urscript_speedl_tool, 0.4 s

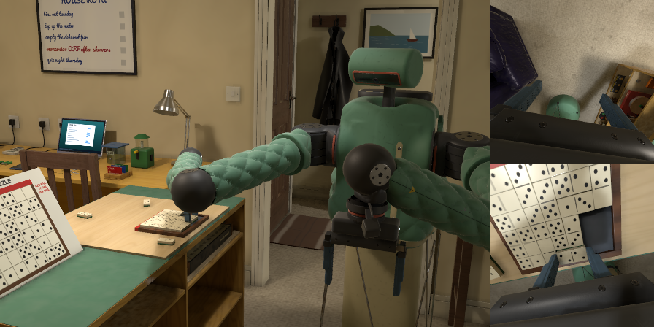R -191 604 1792, 0 100 0, 33 0 94, 53. L 214 410 855, 0 100 0, -93 0 36, 110. Base. Camera 652, 0 22 98, 100 -1 0

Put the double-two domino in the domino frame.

speedl(in_tool([0.005, -0.004, 0.011, 0.01, -0.01, 0.00]), a=5) # right
rq_move(100) # right
speedl(in_tool([0.000, 0.000, 0.000, 0.00, 0.00, 0.00]), a=5) # left
rq_move(0) # left
set_base([0.000, 0.000, 0.000])
